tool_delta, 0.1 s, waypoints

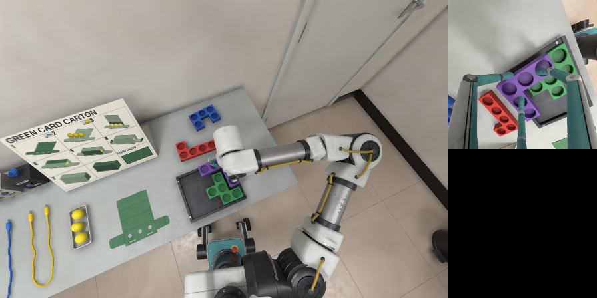R 13 753 200, 0 100 1, -63 1 -78, 62, tips 0 -29 197, 35 18 199, -38 19 199. Base. Camera 1640, 0 93 36, 100 0 0

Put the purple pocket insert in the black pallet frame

R499501503500500499486t499526492i440479475m560475475 B500499500
